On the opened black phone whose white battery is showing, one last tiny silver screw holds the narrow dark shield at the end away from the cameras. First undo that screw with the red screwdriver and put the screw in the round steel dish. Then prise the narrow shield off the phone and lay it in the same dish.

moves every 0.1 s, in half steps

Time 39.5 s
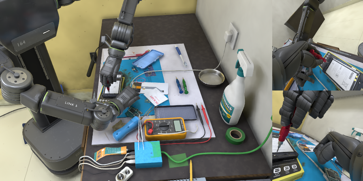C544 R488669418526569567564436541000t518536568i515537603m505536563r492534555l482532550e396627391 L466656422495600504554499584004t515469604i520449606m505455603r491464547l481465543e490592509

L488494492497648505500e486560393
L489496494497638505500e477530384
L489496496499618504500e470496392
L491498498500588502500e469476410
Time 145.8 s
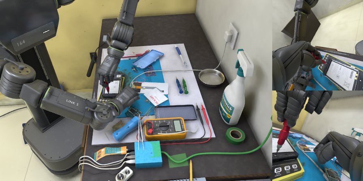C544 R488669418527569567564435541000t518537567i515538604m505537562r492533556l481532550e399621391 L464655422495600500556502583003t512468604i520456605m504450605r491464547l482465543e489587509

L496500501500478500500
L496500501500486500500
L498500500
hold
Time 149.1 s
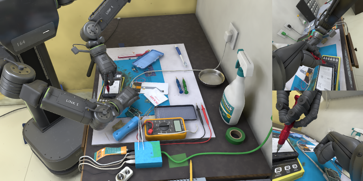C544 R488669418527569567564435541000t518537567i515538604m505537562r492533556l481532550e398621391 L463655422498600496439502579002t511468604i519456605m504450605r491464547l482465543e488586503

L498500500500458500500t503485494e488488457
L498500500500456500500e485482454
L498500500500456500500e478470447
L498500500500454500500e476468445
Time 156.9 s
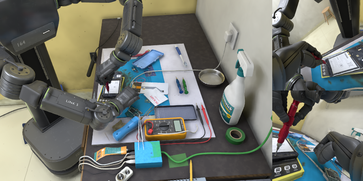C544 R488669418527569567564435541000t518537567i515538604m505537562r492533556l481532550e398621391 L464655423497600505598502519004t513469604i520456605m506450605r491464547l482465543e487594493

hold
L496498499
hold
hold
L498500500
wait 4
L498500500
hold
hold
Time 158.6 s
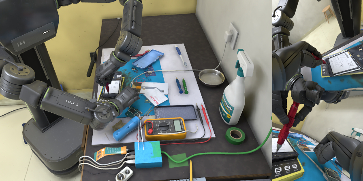C544 R488669418527569567564435541000t518537567i515538604m505537562r492533556l481532550e398621391 L464655422497600505598501521004t513469604i520456605m506450605r491464547l482465543e487594494

L498502502500474500500t501486495
L498500502500470500500t501485495i499503499m499510496
L496500501500468500500t501483493i499504498m499511495
L498500500500468500500t501484494
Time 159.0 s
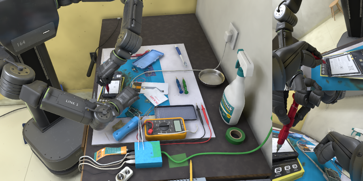C544 R488669418527569567564435541000t518537567i515538604m505537562r492533556l481532550e398621391 L464655422497600505593502535003t513469604i520456605m506450605r491464547l482465543e488593497

L496500501500468500500
L498500502500468500500
L496500503500468500500e504490520
L498500500500468500500
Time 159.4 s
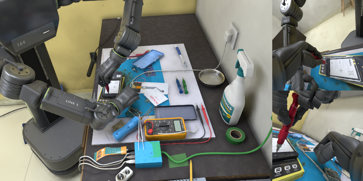C544 R488669418527569567564435541000t518537567i515538604m505537562r492533556l481532550e398621391 L464655422496600504586502551003t513468604i520456605m506450605r491464547l482465543e489592501

L498500500500468500500
L498500500500466500500
L496500501498468500500
L496500501500468500500
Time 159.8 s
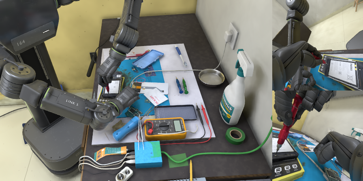C544 R488669418527569567564435541000t518537567i515538604m505537562r492533556l481532550e398621391 L464655422495600503575502566003t513468604i520456605m506450605r491464547l482465543e489590505

L496500501500468500500e498480513
L498500500500468500500
L498500500500468500500
L498500500500468500500
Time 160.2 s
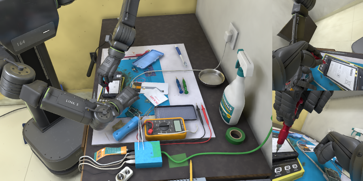C544 R488669418527569567564435541000t518537567i515538604m505537562r492533556l481532550e398621391 L464655422495600502563502578003t513468604i520456605m506450605r491464547l482465543e489587507

L496500501500468500500
L496500501500472498500
L496500501500478498500
L496500501500486500500
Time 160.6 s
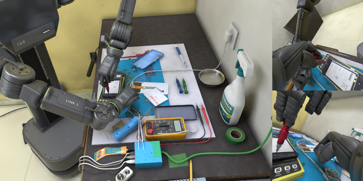C544 R488669418527569567564435541000t518537567i515538604m505537562r492533556l481532550e398621391 L463655422495600501550502587003t513468604i520456605m506450605r491464547l482465543e488583508

hold
L498500500
hold
hold
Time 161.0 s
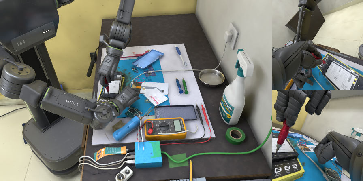C544 R488669418527569567564435541000t518537567i515538604m505537562r492533556l481532550e398621391 L463655422494600501547502588003t513468604i520456605m506450605r491464547l482465543e488582509

L498500500500494498500
L498500500500488500500
L498500500500480500500e495486497
L498500500500474500500e496486501
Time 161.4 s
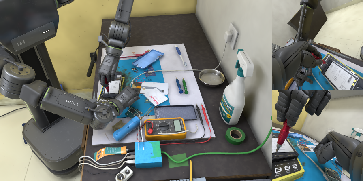C544 R488669418527569567564435541000t518537567i515538604m505537562r492533556l481532550e398621391 L464655422494600501540502591003t513468604i520456605m506450605r491464547l482465543e488580509

L498500500500470500500e496486501
L496500501500468500500e493480495
L496500501500466500500t500484494i499503499e493480495
L496500501500466500500e493480495
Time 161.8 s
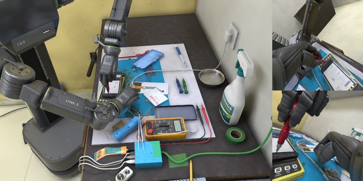C544 R488669418527569567564435541000t518537567i515538604m505537562r492533556l481532550e398621391 L464655422494600500524502597003t513468604i520456605m506450605r491464547l482465543e487577509

L496500499500466500500e498494498
L496502499500466500500e505512503
L496502499500466500500e509528506
L496502501500466500500e512538510
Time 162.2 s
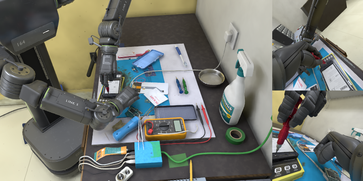C544 R488669418527569567564435541000t518537567i515538604m505537562r492533556l481532550e398621391 L463655422494600499506502600003t513468604i520455605m506450605r491464547l482465543e487577509

L498500500500466498500e512542510
L500500500500464498500
L500500500500464500500
L498500498500464500500
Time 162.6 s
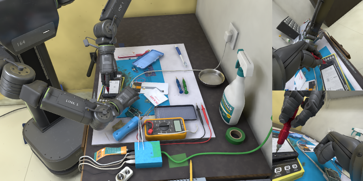C544 R488669418527569567564435541000t518537567i515538604m505537562r492533556l481532550e398621391 L463655422495600498487502599003t513468604i520455605m506450605r491464547l482465543e488583511

L498500500500466500500
L498502498500466500500
L498500500500466500500
L498500500500464500500
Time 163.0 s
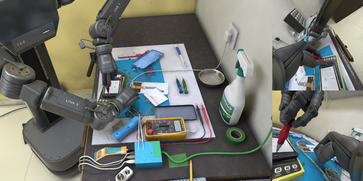C544 R488669418527569567564435541000t518537567i515538604m505537562r492533556l481532550e398621391 L463655422495600496469502595003t513468604i520455605m506450605r491464547l482465543e489585510

L498500500500464500500
L496500501500464500500
L496502501502462500500
L496500499502462500500
